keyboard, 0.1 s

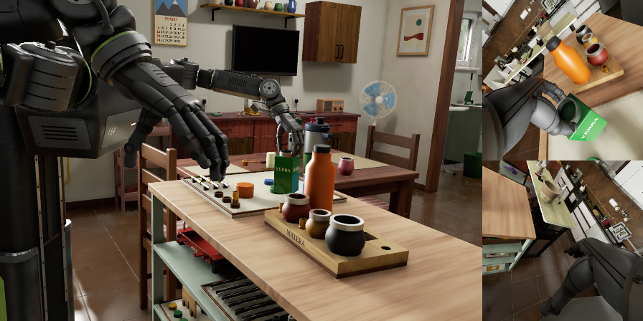R -70 112 463, 2 100 1, 96 -1 -29, 81, tips 13 -17 100, 17 92 103, 3 95 102, -10 96 99, -23 90 84. L 155 248 1297, 0 100 0, -70 0 72, 43, tips 13 -11 105, 20 -66 105, 5 -67 105, -8 -34 53, -17 -33 48. Base. Camera 426, 1 21 98, 100 -4 0

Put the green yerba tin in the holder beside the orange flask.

L> a8 r16 s15 q2 x15 ring 0 0 -1
